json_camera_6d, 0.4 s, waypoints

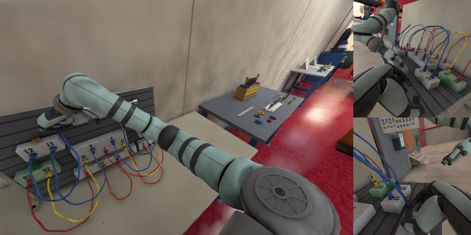R -393 37 400, -42 41 81, -78 29 -55, 1, tips 16 28 90, 16 46 91, 6 37 57. L -515 60 241, -50 44 75, -77 17 -61, 12, tips 14 -22 91, 14 -57 92, 6 -36 62. Base. Head -38 31. Camera 637, 5 -82 -57
{"right": {"position": [-0.393, 0.037, 0.400], "rotation": [0.458, 0.865, -0.203, -0.784, 0.286, -0.551], "gripper": 0.001, "thumb": [0.016, 0.028, 0.090], "index": [0.016, 0.046, 0.091], "middle": [0.006, 0.037, 0.057]}, "left": {"position": [-0.515, 0.060, 0.241], "rotation": [0.396, 0.883, -0.251, -0.770, 0.171, -0.614], "gripper": 0.012, "thumb": [0.014, -0.022, 0.091], "index": [0.014, -0.057, 0.092], "middle": [0.006, -0.036, 0.062]}, "base": [0.000, 0.000, 0.000], "head": [-0.656, 0.541]}

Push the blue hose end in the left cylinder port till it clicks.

{"right": {"position": [-0.394, 0.035, 0.406], "rotation": [0.460, 0.863, -0.212, -0.789, 0.287, -0.544], "gripper": 0.000, "thumb": [0.015, 0.036, 0.087], "index": [0.017, 0.038, 0.087], "middle": [0.006, 0.037, 0.054]}, "left": {"position": [-0.515, 0.061, 0.243], "rotation": [0.396, 0.883, -0.252, -0.771, 0.170, -0.614], "gripper": 0.012, "thumb": [0.014, -0.022, 0.091], "index": [0.014, -0.057, 0.092], "middle": [0.006, -0.036, 0.062]}, "base": [0.001, 0.001, 0.000], "head": [-0.656, 0.541]}
